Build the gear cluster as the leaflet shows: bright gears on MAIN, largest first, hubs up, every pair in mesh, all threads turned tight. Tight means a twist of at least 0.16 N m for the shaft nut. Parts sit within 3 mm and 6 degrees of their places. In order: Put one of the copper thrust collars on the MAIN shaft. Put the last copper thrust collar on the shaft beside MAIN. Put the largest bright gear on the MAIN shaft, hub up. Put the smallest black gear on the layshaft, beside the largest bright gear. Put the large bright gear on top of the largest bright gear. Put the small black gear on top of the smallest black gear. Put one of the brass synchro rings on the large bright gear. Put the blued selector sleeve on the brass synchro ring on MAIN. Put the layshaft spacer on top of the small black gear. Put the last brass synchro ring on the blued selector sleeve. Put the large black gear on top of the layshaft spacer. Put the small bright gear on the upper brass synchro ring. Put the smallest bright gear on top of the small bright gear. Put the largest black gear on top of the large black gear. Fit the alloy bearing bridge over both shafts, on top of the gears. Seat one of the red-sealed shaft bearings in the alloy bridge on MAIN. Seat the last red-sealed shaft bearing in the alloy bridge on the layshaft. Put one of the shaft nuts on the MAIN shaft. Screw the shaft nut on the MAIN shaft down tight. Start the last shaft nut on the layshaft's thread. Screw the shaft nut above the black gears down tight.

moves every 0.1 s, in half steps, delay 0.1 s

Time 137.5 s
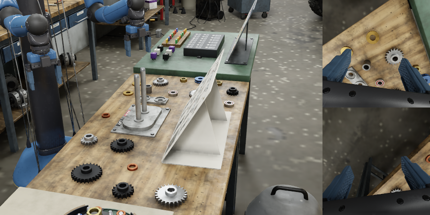C525 R390642616500600500584500555094e344592681 L473642710500600500583500555094e421606766

hold
B501499501
B503497503
B506494506
B509490510
B512487513
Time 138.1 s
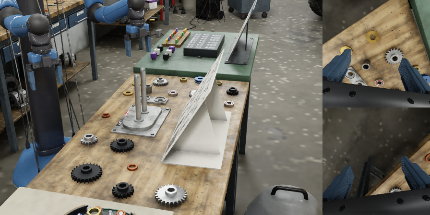C525 R392642615500600500583500556094e345592679 L473642709500600500583500556094e420606765

B515484516
B518482519
B520479522
B522476524
B525474526
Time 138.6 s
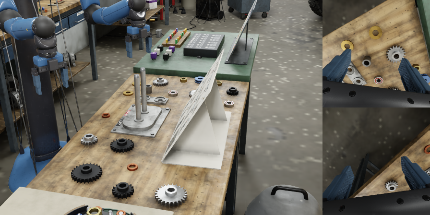C525 R400642605500600500579500562094e348592667 L474642705500600500579500562094e418606757

R499500498 B527472529
B529471531
B531469533
B533467535
B534465536
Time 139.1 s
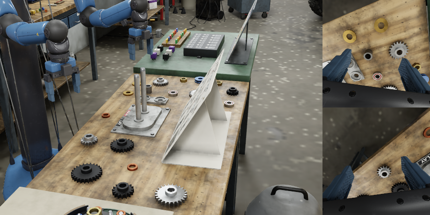C525 R415642590500600500571500571094e356592646 L477642698500600500571500571094e415606744

B535464537
B536464538
B536464539
B537463539
B537463539
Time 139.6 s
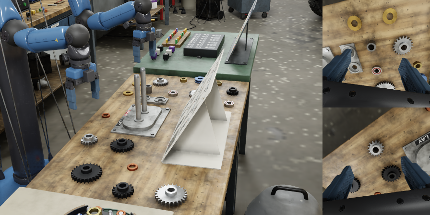C525 R436642574500600500560500580094e369592622 L482642690500600500560500580094e414606727

B536463538
B536463538
B535464538
B535465537
B533466535
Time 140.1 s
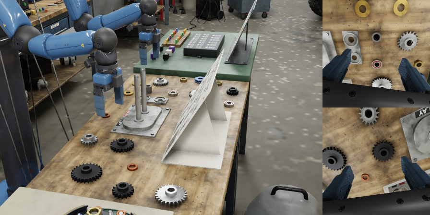C525 R459642562500600500547500588094e386592599 L487642683500600500547500588094e415606709

B532468534
B530470532
B528471530
B526473528
B524475526
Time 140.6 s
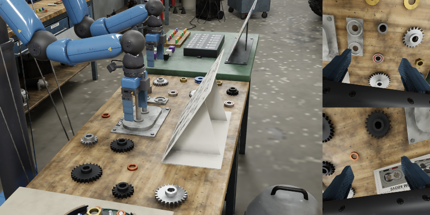C525 R481642554500600500536500593094e404592581 L493642677500600500536500593094e418606694

B521478523
B519480520
B516483518
B513486515
B510489511
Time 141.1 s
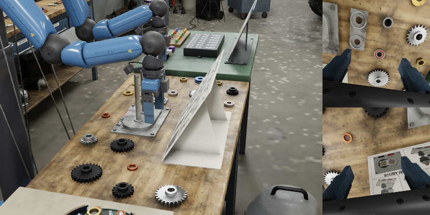C525 R495642550500600500528500596094e417592570 L497642674500600500528500596094e421606684

B508491508
L498498502 B505495505
hold
hold
hold
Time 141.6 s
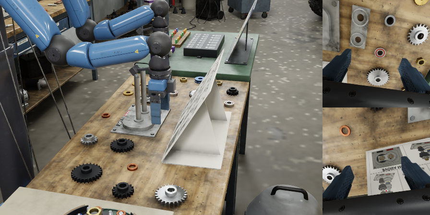C525 R498642549500600500526500596094e421592567 L499642673500600500526500596094e422606681

hold
hold
hold
E498500
E482502
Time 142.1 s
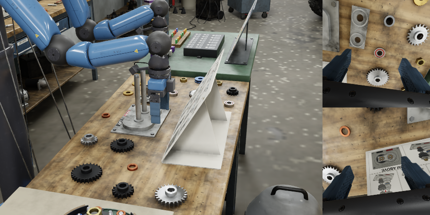C525 R498642549500600500526500596094e421592567 L498642674500600500526500596094e422606681

E455506
E430509
E421510
E436508
hold
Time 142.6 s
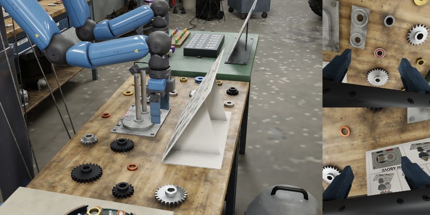C525 R498642549500600500526500596094e421592567 L498642674500600500526500597094e422606681

hold
hold
hold
hold
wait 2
R495504495497484497500 L486506485494486502500
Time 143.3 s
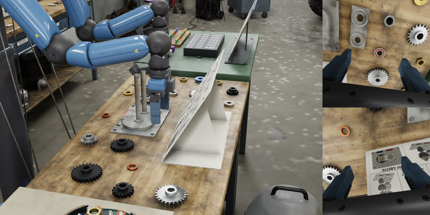C525 R498642549500600500526500596094e421592567 L498642674500600500526500596094e422606681

R489510491492464492500 L467514470486470504460
R481516484487444489500 L446524453477452506500
R476520482482428486460 L429530437470438512500
R472526481475414486500 L416534428468430519500
R471528479468408490500 L411538423465424524500
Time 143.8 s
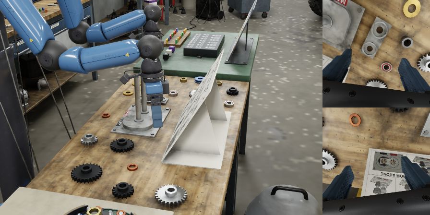C525 R495646546509599492487509599094e412598569 L488647664497599484492516598085e412609682

R471530477463406494500 L408540421465424530500
R471530477461406494500 L410540421466426536500
R469530477458408497500 L410540421466428542500
R469530477452412501500 L410538423467430546500
R469530477447414504500 L416536428470436548500
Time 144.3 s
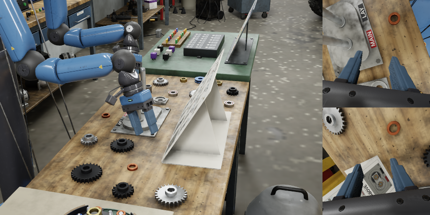C525 R487654540530592476419538545054e392607573 L463658642492586450425528560054e389610685

R469530477444416507500 L427532437471446547500
R471530477441418512500 L446524453478460539500
R473528476439422512500 L464518468487474526500
R474526480440430514500 L481510484494488514500
R477522484444440513500 L495502495497496505500
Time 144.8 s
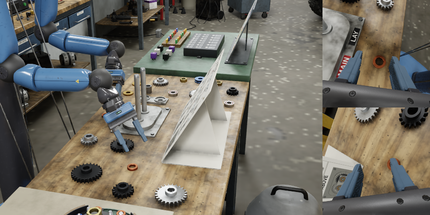C525 R479662534549578461416530455054e374610578 L446666627490569429401502516054e376608689

R484516488456456512500
R490510492469472508500
R495506497485486504500
R498502499
hold
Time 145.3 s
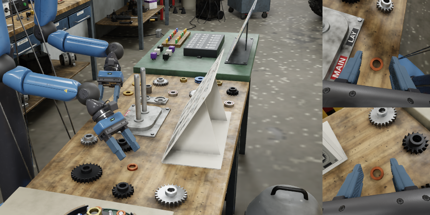C525 R475666531557568454438500422054e366610580 L445666627489568428401500514054e376608689

hold
L494518491
L488536485
L488540487
L493538489
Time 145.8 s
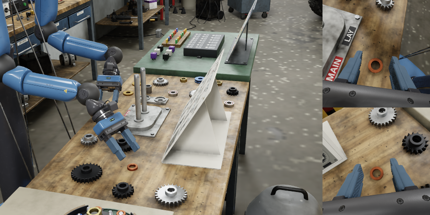C525 R475666531557568454438500422054e366610580 L443671624489568428401500515054e376608690

L496530495
L499520498500500500460
L500510500500500500460
L498502501500500500460
L498500501500500500460
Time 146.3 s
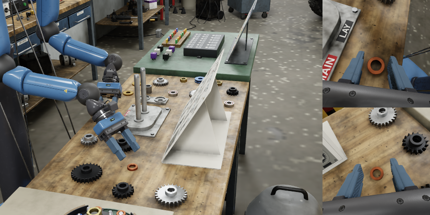C525 R475666531557568454438500422054e366610580 L443677623489568428401500515040e378608690

L498500501500500500467
L500500500
L500496500
L502478499
L504454499
L516428500
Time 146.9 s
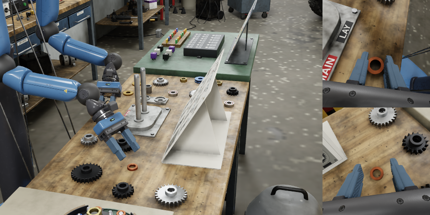C525 R475666531557568454438500422054e366610580 L443675623489568428401500515032e377608690

L531406500500498500500
L546394496
L554388492
L556388487
L558390484
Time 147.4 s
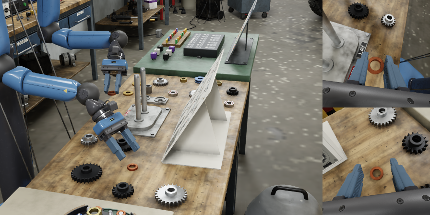C525 R474666531557568454438500422054e366610580 L452649623490568428401500513032e381609688

L561392481
L568400482
L580428490
L589460500
L574488507
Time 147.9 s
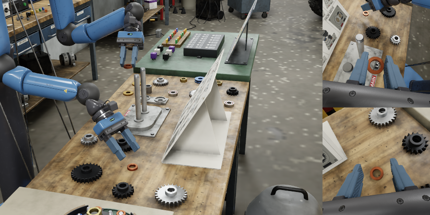C525 R474666531557568454438500422054e366610580 L470623619490568428401500514032e404610681

L552504509
L524506506
L505502503
hold
hold
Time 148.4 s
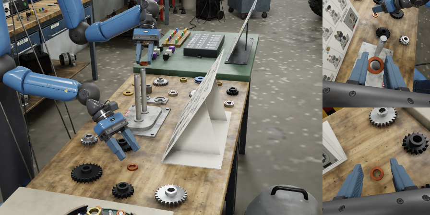C525 R475666531557568454438500422054e366610580 L483622620490568428401500514032e415608679

R506518500 L497504497
R513536501 L494510493
R512538499 L495514495
R508534498 L498516499
R504526499 L498516501
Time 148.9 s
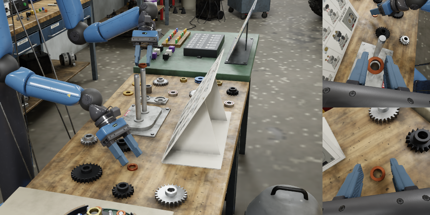C525 R477672531557568454438500422054e369610579 L482624619490568428401500514032e414609679

R502518499500500500460 L499516502
R500510500500500500460 L499520502
R498502501500500500460 L500526500
R500498500500500500460 L500530500
R500500500500500500467 L500536500
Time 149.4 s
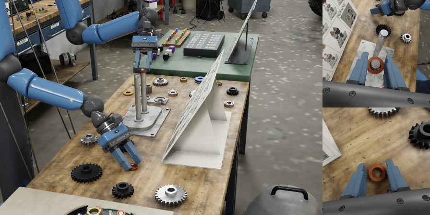C525 R477676531557568454438500422033e371610579 L482630619490568428401500514032e412609680

L501546502
L500554500
L500562500
R500496500 L501566502
R499482504500498500500 L501568502
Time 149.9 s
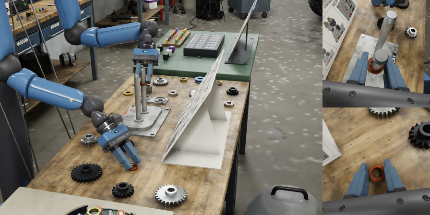C525 R477676531557568454438500422032e371610579 L482643619490568428401500514032e410609680

R499462513500496500500 L500568500
R501446535500494500500 L500568500
R502434560500492500500 L501564502
R500426577500490500500 L501552502
R502418582500490500500 L500538500
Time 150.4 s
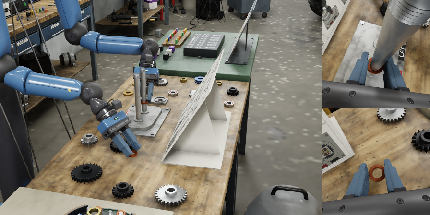C525 R477665538559568457441500419032e366610580 L482662619490568428401500514032e411609680

R502416584500492500500 L500526500
R503418586500492500500 L500520500500500500516
R501418587500492500500 L500510500
R501418587502492499500
R501420589502490499500
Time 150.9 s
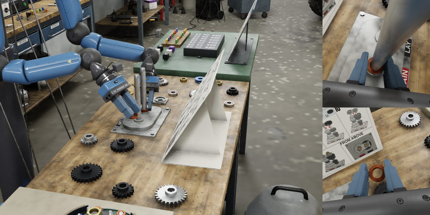C525 R477643561562568461448499415032e361610579 L482669619490568427401500514035e412609680

R502422593500490500500
R502430597500490500500
R503440601500490500500 L499498504
R504458598500490500500 L503484518
R507478593500490500500 L508470535500502500506
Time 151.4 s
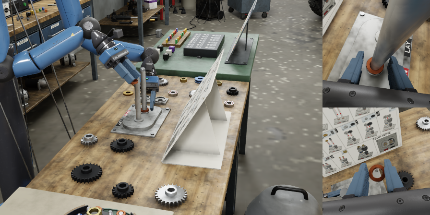C525 R477623587565568467456500410032e368610580 L482669620490568427401500514048e412609680

R505496573500492500500 L521462563502506499500
R503506549502494499500 L540466586502508499500
R502506524 L567482594500494500500
L590498594500474500500
L607504587500456500500
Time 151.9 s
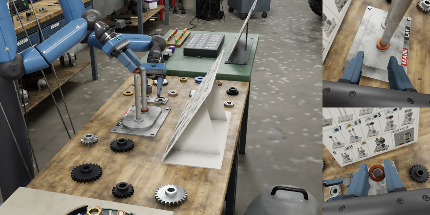C525 R478621604568568472461500408032e374610583 L491662638490568428401500514048e418608683

L614504583502442499500
L618500582502434499500
L620498581500430500500
L613496579499430498500
L601496574499436498500
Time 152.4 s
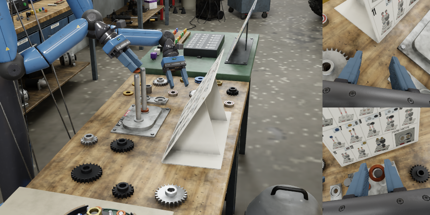C525 R478621604568568472461500408032e374610583 L521662661527568432407499462054e428604689

L577496560499454498500
L551498542502470499500
L527498522502484499500
hold
hold
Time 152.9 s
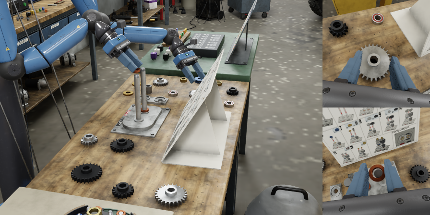C525 R478621604568568472461500408032e374610583 L539662675550568447428500431054e433602691

hold
R502504499 L506510492
R506510498 L512524484
R506514498 L514532482
R502516499 L512536482
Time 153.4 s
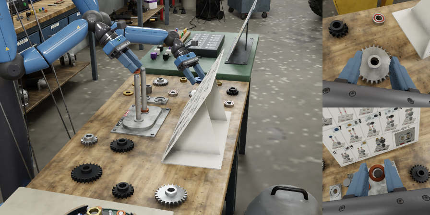C525 R479622603568568472461500408032e374610583 L541664673551568447428500431054e436601691

R500516500 L511532489
R498516501 L507524494
R498520501 L501516498
R498528501 L499514498500500500460
R498532501 L500508500500500500460
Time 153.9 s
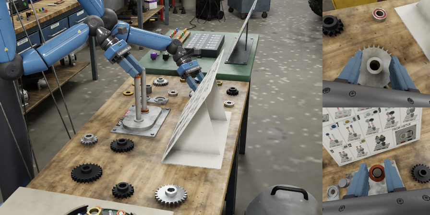C525 R479627603568568472461500408032e373610582 L543672670551568447428500431054e442598691

R500536500 L500502500500500500460
R500544500
R498554501 L498498501500500500461
R498562501
R498566501
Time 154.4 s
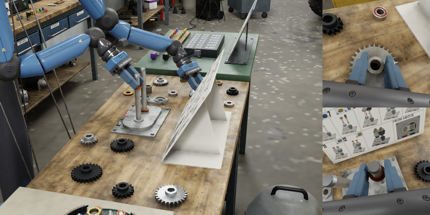C525 R479639603568568472461500408032e371610581 L543673670551568447428500431033e442597691

R498568501
R498568501 L500496500
R500568500 L499482498500502500500
R500564500 L495462495500504500500
R498550501 L482434480499514498500
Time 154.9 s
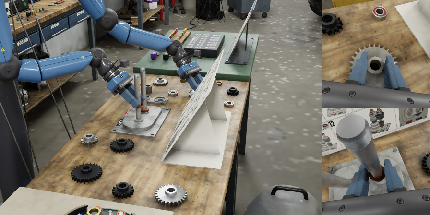C525 R479658603567568472461500408032e370610581 L543672670550569447428500431033e442598690

R498536501 L463412462499524498500
R498526501 L446404446499526498500
R498518501500500500516 L435406437498524499500
R498510501 L428410435498518499500
L427410437498514499500
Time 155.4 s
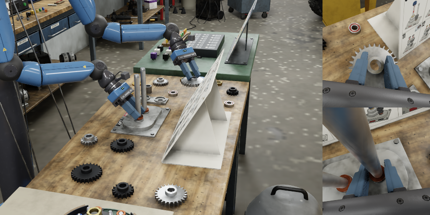C525 R479669603568568472461500408032e372610582 L532651659540569439416500446033e429604687

L423410440498510499500
L422408441498508499500
L420412441
R496496501 L417416440
R485484504 L412426437
